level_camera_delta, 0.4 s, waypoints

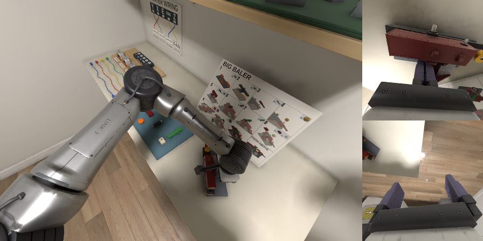R 351 285 -118, 0 100 0, 83 0 -55, 94. L 158 547 146, 0 100 0, 2 0 100, 2. Base. Head 34 54. Camera 603, 0 81 59, 100 0 0

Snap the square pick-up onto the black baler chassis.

R500500500 L500503500500500500511 B500500500
